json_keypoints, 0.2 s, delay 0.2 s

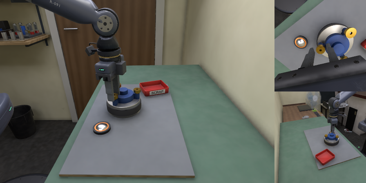R 565 -107 96, 1 0 -100, 57 82 0, 36. Camera 496 -613 365, 25 85 -46, 95 -30 -3
{"arm": {"points": [564.2, -106.7, 215.9, 548.9, -129.9, 95.8, 580.9, -83.5, 96.0]}}

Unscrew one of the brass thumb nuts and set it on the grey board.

{"arm": {"points": [563.2, -106.7, 215.5, 536.7, -108.9, 95.1, 592.8, -104.1, 95.9]}}
